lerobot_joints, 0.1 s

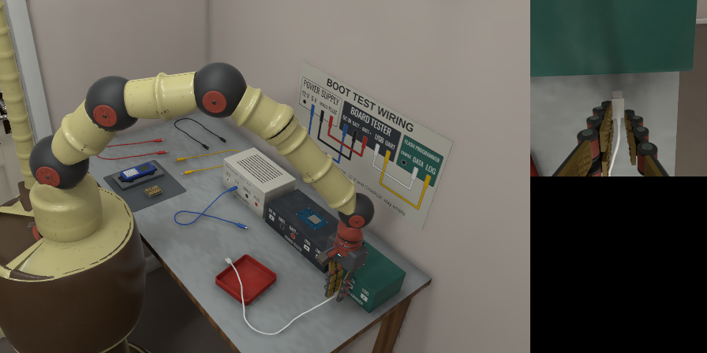R joints 34 40 24 71 0 45 -45, 607 -387 59, 0 -1 -100, 20 -98 1, 15. Torso joints 239. Base. Camera -38 -1039 1065, 42 69 -59, 88 -47 8
{"j1.pos": 33.9, "j2.pos": 40.1, "j3.pos": 23.9, "j4.pos": 70.5, "j5.pos": -0.3, "j6.pos": 44.9, "j7.pos": -45.0, "grip.pos": 11, "t1.pos": 239.0, "forward.pos": 0.0, "left.pos": 0.0, "turn_left.pos": 0.0}

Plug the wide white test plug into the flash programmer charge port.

{"j1.pos": 33.8, "j2.pos": 40.0, "j3.pos": 24.1, "j4.pos": 70.7, "j5.pos": -0.1, "j6.pos": 44.4, "j7.pos": -44.8, "grip.pos": 0, "t1.pos": 239.1, "forward.pos": 0.2, "left.pos": 0.1, "turn_left.pos": 0.0}
